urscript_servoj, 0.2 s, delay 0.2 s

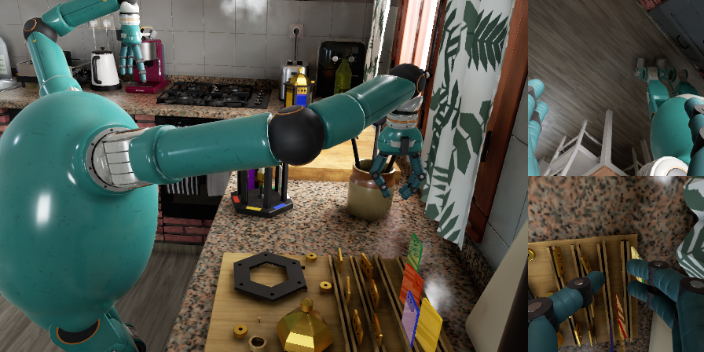R joints 104 85 -79 71 -80 96 -132, 521 -481 190, 6 -4 -100, 78 -62 7, 20, tips 0 -19 146, 12 18 146, -12 18 146. L joints 41 122 11 113 -43 110 -50, 260 354 327, 0 0 -100, 0 -100 0, 126, tips 0 75 145, 12 -74 147, -12 -74 147. Torso joints 465. Base. Camera -215 -996 580, 54 74 -40, 81 -58 3
servoj([1.8124, 1.4762, -1.3820, 1.2467, -1.3879, 1.6815, -2.2989]) # right
rq_move(214) # right
set_thumb([0.000, -0.019, 0.146]) # right
set_index([0.012, 0.018, 0.146]) # right
set_middle([-0.012, 0.018, 0.146]) # right
servoj([0.7233, 2.1231, 0.1957, 1.9774, -0.7556, 1.9212, -0.8738]) # left
rq_move(0) # left
set_thumb([0.000, 0.075, 0.145]) # left
set_index([0.012, -0.074, 0.147]) # left
set_middle([-0.012, -0.074, 0.147]) # left
set_torso([0.465])
set_base([0.000, 0.000, 0.0000])

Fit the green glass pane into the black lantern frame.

servoj([1.7153, 1.4540, -1.4469, 1.0474, -1.3718, 1.5544, -2.5805]) # right
set_middle([-0.012, 0.019, 0.146]) # right
servoj([0.7202, 2.1232, 0.1946, 1.9778, -0.7568, 1.9199, -0.8754]) # left
set_base([0.000, 0.000, -0.0002])
